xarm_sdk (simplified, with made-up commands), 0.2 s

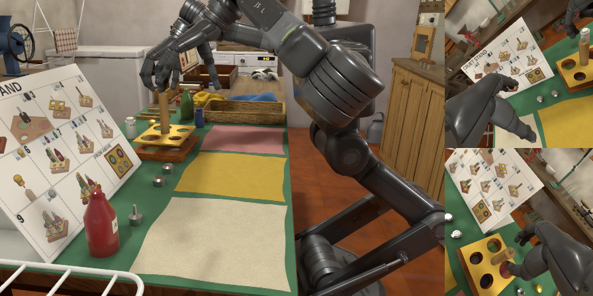R 507 65 190, 1 5 -100, 94 34 3, 44, tips 15 18 124, 24 77 126, 7 77 125, -10 41 66, -21 39 60. L 415 296 237, 0 0 -100, -100 0 0, 96, tips 15 12 123, 21 -106 124, 4 -106 125, -13 -107 122, -28 -104 102. Base. Camera 365 1066 385, -2 -93 -36, -100 3 0
right.set_servo_cartesian([507.3, 65.4, 189.9, 178.3, -2.7, 110.0])
right.set_gripper_position(390)
right.move_thumb(14.8, 17.6, 124.2)
right.move_index(24.2, 76.7, 125.7)
right.move_middle(6.9, 76.5, 125.1)
right.move_ring(-9.8, 40.6, 66.3)
right.move_little(-21.4, 38.7, 59.9)
left.set_servo_cartesian([414.9, 295.6, 236.5, 179.9, -0.2, -90.0])
left.set_gripper_position(850)
left.move_thumb(15.1, 12.0, 123.1)
left.move_index(21.1, -105.7, 124.2)
left.move_middle(4.0, -106.2, 125.3)
left.move_ring(-12.5, -106.9, 121.5)
left.move_little(-28.1, -104.4, 102.2)
base.move(0.0, 0.0, 0.0)

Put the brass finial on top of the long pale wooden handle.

right.set_servo_cartesian([511.9, 50.2, 209.8, 178.5, -2.2, 108.5])
right.set_gripper_position(387)
right.move_index(23.4, 76.9, 125.7)
right.move_middle(6.8, 76.6, 125.1)
right.move_little(-21.2, 38.6, 60.0)
left.set_servo_cartesian([415.0, 295.6, 236.4, 180.0, -0.1, -89.9])
